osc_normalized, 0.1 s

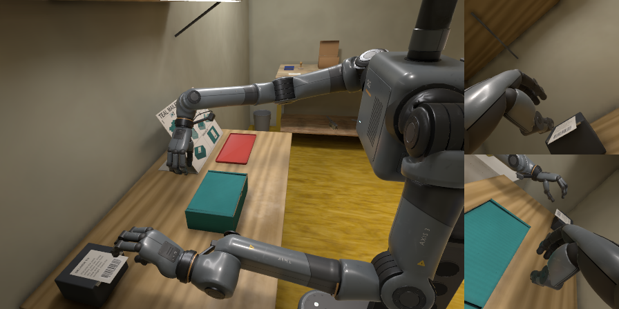R 669 -33 1027, 0 0 -100, 6 100 0, 34, tips 17 22 123, 26 72 124, 6 72 124, -15 73 121. L 659 329 1025, 88 -5 -47, -47 0 -88, 38, tips 17 -18 124, 26 -72 125, 6 -72 125, -15 -71 121. Base. Camera 317 685 1506, 22 -85 -49, -97 -22 -4

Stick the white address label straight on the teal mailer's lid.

[0.000, 0.002, -0.004, 0.000, 0.000, 0.000, 0.28, 0.000, 0.000, 0.000, 0.000, 0.000, 0.000, 0.000, 0.000, 0.000, 0.000, 0.000, 0.000, -0.029, 0.008, -0.120, 0.000, 0.000, 0.000, 0.34, 0.000, -0.007, 0.000, 0.000, 0.000, 0.000, 0.000, 0.000, 0.000, 0.000, 0.000, 0.000, 0.000, 0.000, 0.000]
